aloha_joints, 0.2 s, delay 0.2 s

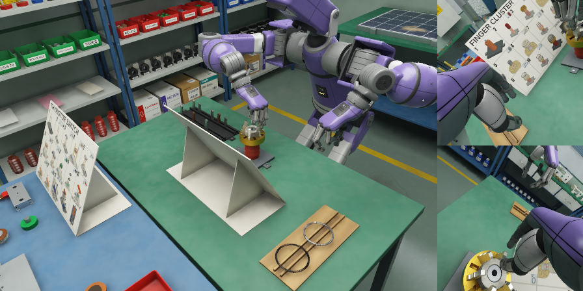R joints 130 33 -88 106 108 -58 -19, 460 34 168, 2 2 -100, 2 100 2, 11, tips 15 28 124, 15 65 125, 7 43 70, -10 41 62. L joints 150 89 -97 124 94 -69 12, 440 305 203, 0 0 -100, -90 43 0, 33, tips 15 -22 124, 24 -71 125, 6 -71 125, -10 -40 66. Torso joints 338. Base. Camera 1175 740 794, -49 -65 -58, -76 64 -7
[2.611, 1.560, -1.699, 2.169, 1.645, -1.211, 0.202, 0.35, 0.015, -0.022, 0.124, 0.024, -0.071, 0.125, 0.006, -0.071, 0.125, -0.010, -0.040, 0.066, 2.262, 0.581, -1.530, 1.843, 1.885, -1.007, -0.335, 0.11, 0.015, 0.028, 0.124, 0.015, 0.065, 0.125, 0.007, 0.043, 0.070, -0.010, 0.041, 0.062, 0.338, 0.000, 0.000, 0.000]

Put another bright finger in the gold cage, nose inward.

[2.611, 1.560, -1.698, 2.168, 1.646, -1.212, 0.201, 0.35, 0.015, -0.022, 0.124, 0.024, -0.071, 0.125, 0.006, -0.071, 0.125, -0.010, -0.040, 0.066, 2.282, 0.801, -1.460, 1.957, 1.990, -1.120, -0.426, 0.11, 0.015, 0.028, 0.124, 0.015, 0.065, 0.126, 0.006, 0.044, 0.074, -0.010, 0.040, 0.066, 0.337, 0.000, 0.000, 0.000]
